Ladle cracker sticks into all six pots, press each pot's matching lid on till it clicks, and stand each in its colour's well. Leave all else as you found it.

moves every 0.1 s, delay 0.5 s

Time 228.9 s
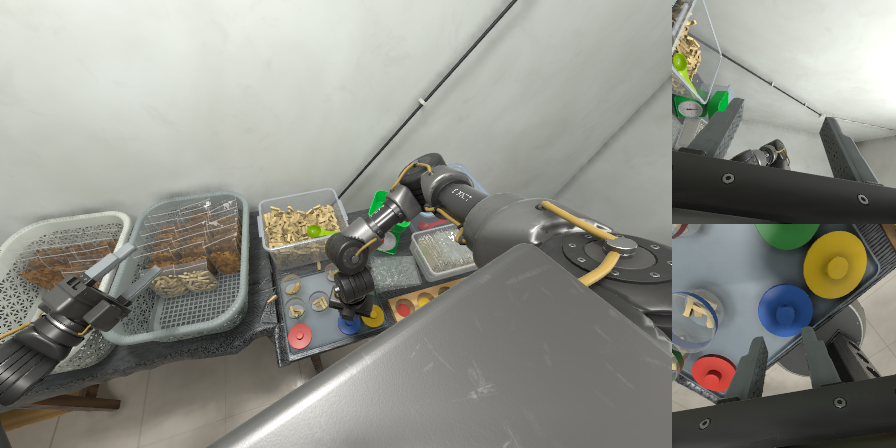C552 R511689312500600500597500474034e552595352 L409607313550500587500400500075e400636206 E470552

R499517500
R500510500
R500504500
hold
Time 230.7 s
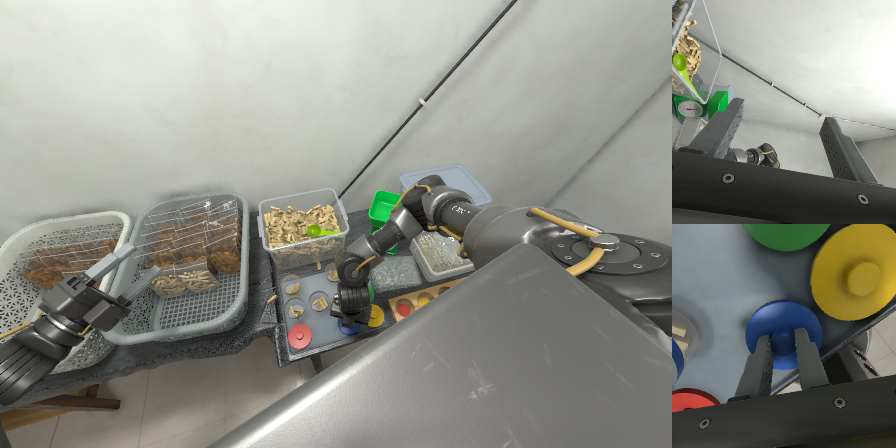C552 R512705312500600500597500474022e554604347 L409607313550500587500400500075e400636206 E470552

R471477511
R461486515
R457492517
R459494516
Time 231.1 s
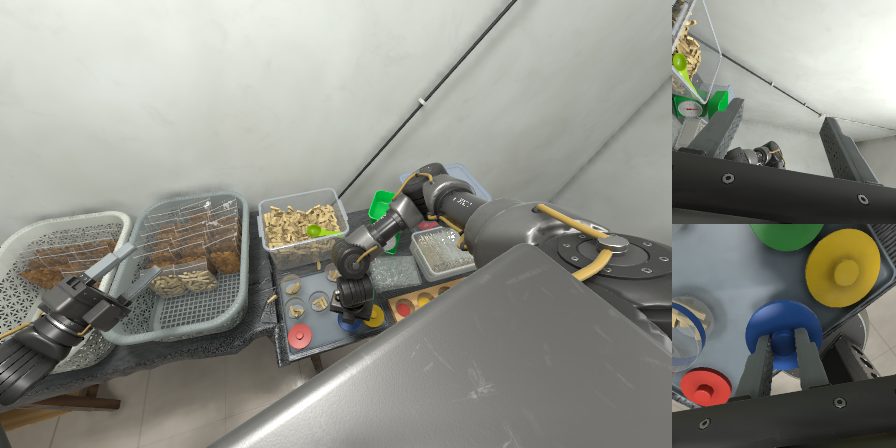C552 R510691313499600500597501474022e552597351 L409607313550500587500400500075e399636206 E470552

R468496512
R480498507
R491499504
hold
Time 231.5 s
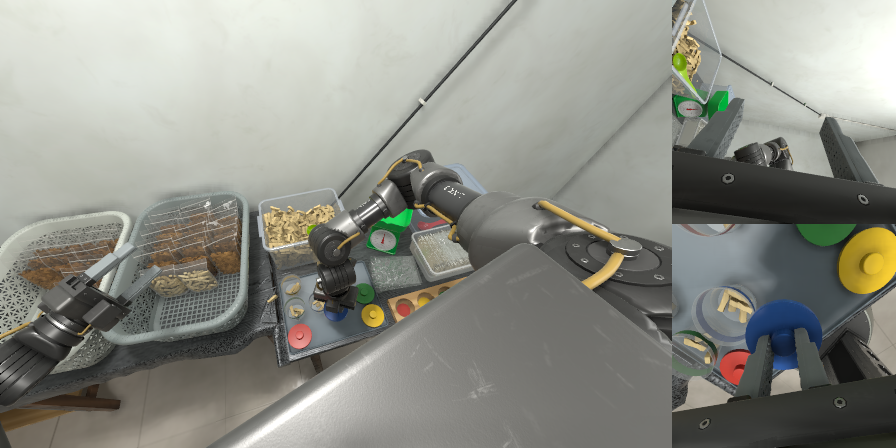C552 R494685319500600499597500474022e541592353 L409607313550500587500400500075e400636206 E470552

hold
hold
hold
R501505507499500500500
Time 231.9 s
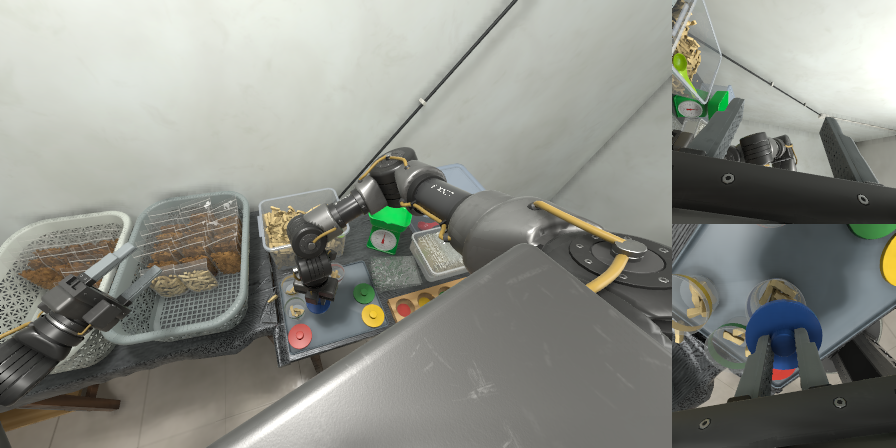C552 R487684322500600500597500474022e534590352 L409607313550500587500400500075e400636206 E470552

R502510513498500501500
R502512513e507501501
R502512507
R501510503500500500500
R500509500
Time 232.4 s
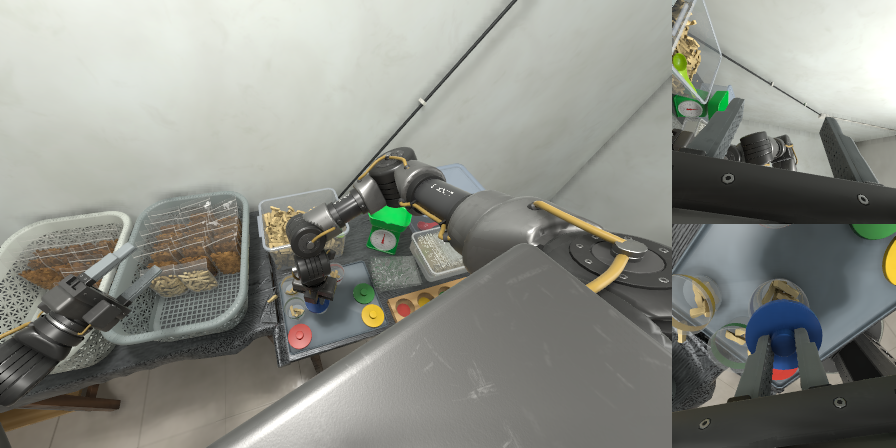C552 R487685322500600500597500474022e534590352 L409607313550500587500400500075e400636206 E470552

R499509499
R500510499
R500510500
R500510500
